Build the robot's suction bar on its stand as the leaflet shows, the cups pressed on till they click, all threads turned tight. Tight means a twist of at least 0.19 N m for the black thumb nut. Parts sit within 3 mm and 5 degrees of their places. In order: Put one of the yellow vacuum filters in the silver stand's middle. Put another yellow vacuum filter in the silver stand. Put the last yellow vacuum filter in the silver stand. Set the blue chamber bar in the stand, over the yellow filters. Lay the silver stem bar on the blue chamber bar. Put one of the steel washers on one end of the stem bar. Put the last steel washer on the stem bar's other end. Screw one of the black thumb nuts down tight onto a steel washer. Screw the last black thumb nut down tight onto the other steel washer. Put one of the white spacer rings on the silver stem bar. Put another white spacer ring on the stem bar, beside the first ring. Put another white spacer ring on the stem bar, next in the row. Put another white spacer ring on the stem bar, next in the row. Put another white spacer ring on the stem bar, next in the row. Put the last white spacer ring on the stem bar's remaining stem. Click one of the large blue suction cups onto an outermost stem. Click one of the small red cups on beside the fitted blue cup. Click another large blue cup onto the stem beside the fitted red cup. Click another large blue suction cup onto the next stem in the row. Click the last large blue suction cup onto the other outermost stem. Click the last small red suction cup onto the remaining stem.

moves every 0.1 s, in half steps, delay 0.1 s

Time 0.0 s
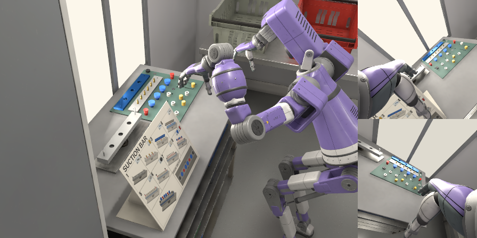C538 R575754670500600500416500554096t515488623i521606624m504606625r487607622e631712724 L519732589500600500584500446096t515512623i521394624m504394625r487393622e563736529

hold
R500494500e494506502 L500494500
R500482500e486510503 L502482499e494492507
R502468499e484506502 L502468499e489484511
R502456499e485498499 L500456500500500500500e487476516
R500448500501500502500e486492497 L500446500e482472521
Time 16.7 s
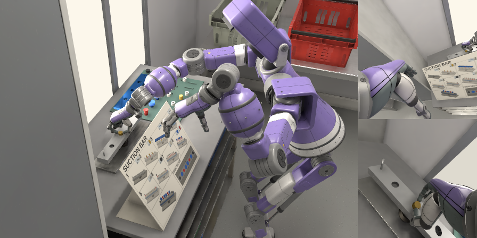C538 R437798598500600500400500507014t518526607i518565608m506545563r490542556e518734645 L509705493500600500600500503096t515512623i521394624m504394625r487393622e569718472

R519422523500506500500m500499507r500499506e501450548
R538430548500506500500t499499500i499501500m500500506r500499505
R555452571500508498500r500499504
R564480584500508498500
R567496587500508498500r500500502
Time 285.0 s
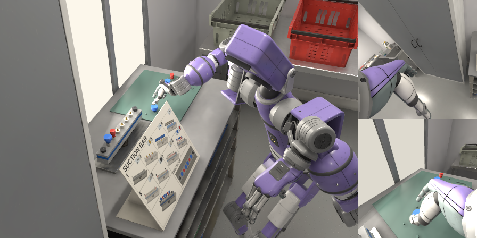C538 R471794657443582499498500600026t515518624i515575625m507544574r490540566e561732668 L558705420500600500586500551096t515512623i521394624m504394625r487393622e620718430

R494484497501500463500
R493486496501500463500
R493486496501500463500
R494486495501500463500
R494486495501500463500
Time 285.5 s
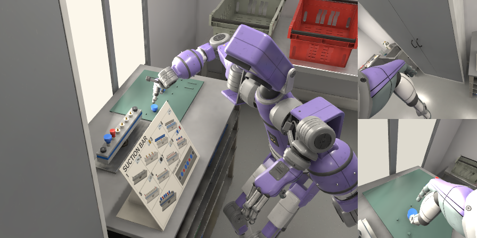C538 R471790656473596500498500600026t515518624i515575625m507544574r490540566e549728668 L558705420500600500586500551096t515512623i521394624m504394625r487393622e620718430

R493488496501500463500
R494488497501500466500
R497492497501500479500
R499496499500500492500
hold
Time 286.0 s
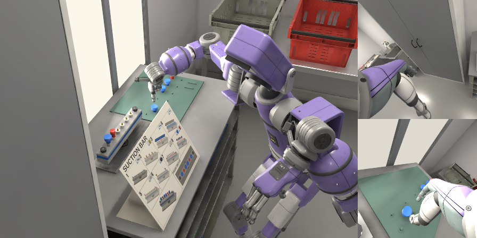C538 R471788655500600500498500600026t515518624i515575625m507544574r490540566e537725665 L558705420500600500586500551096t515512623i521394624m504394625r487393622e620718430

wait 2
Rt500499500i500502500m499500501
Rt500493501i501509501m499501511
Rt500482501i504520501m498514534
Rt501474499i505522500m498537546
Rt501477498i506518499m500557537
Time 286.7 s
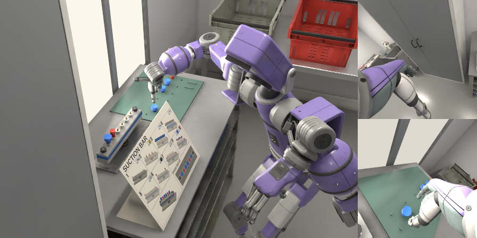C538 R471788655500600500498500600048t514506626i517590627m505549599r490540566e537725665 L558705420500600500586500551096t515512623i521394624m504394625r487393622e620718430

Ri505512498m502546517
Rm502527502
Rm501510498
Rm500504499
Rm500502500
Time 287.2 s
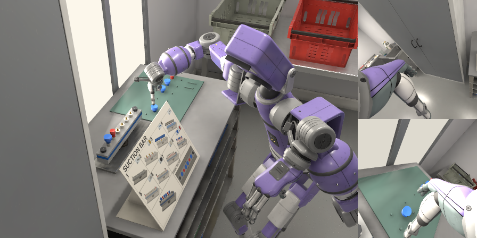C538 R471788655500600500498500600096t515488623i523606624m506605625r490540566e537725665 L558705420500600500586500551096t515512623i521394624m504394625r487393622e620718430

R500500500500498500500t500507501i500494501m500496500
R501500501500484500500t500512501i500488501m500490500
R503498503500470500500t500515501i500485501m500488500
R503498503500464500500t499513500i501488500m500488500
R502498504500462500500t499512500i500488500m500488500
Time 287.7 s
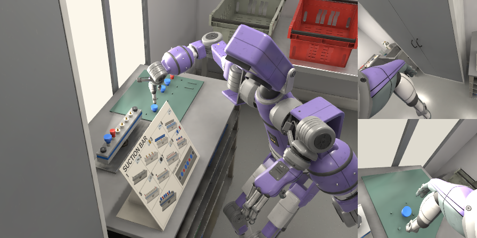C538 R471787656500600500483500599077t516502624i523592625m506595625r490540566e540725666 L558705420500600500586500551096t515512623i521394624m504394625r487393622e620718430

R502500504500464500500t500513500i500488500m500488500
R503500503500462500500t500507500i500495500m500488500
R502500504500464500500t500504500i500495500m500495500e537504507
R502502504499462501500t500502500m500496500
R502502504499462501500t500503500m500499500
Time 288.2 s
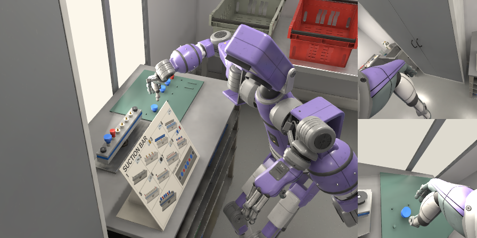C538 R472787657501600500451500587050t515515624i524579625m506580625r490540566e550724668 L558705420500600500586500551096t515512623i521394624m504394625r487393622e620718430

R503502503500464500500t500501500m500498500
R501502501501464501500t500502500i500498500m500498500
R501504501499464501500t500499500i500499500m500499500
R502504504499462501500t500499500e533502500
R502502504500464500500t500499500i500501500
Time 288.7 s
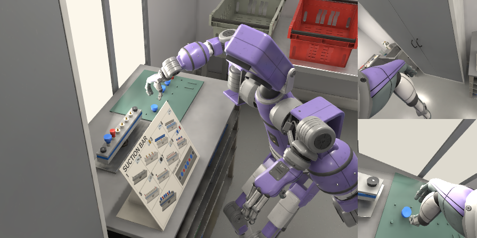C538 R472788657500600500424500565045t515516624i523577625m506577625r490540566e559723669 L558705420500600500586500551096t515512623i521394624m504394625r487393622e620718430

R501504501500470500500
R501504501500474500500
R501504501500476500500
R500506503499478501500
R503524503499486501500
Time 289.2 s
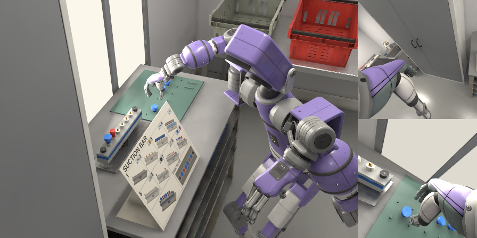C538 R472789658500600501410500543046t515516624i523577625m506577625r490540566e564722669 L558705420500600500586500551096t515512623i521394624m504394625r487393622e620718430

R504540504500494500500
R502540504e494514500
R500532503e497516500
R500522500
R500514500
